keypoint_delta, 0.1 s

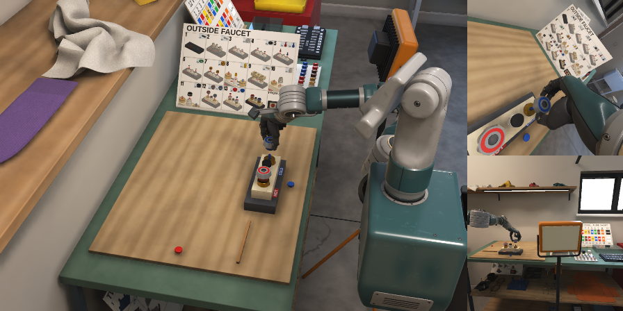R 108 1001 1391, 1 100 0, -31 0 95, 35, tips 15 21 124, 24 72 125, 6 71 125, -11 43 56, -22 42 51. Base. Camera 1152, 0 60 80, 100 0 0

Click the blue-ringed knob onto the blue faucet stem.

R499507502495499514504499487t502519496i499490498m500489497r500500500l501499501
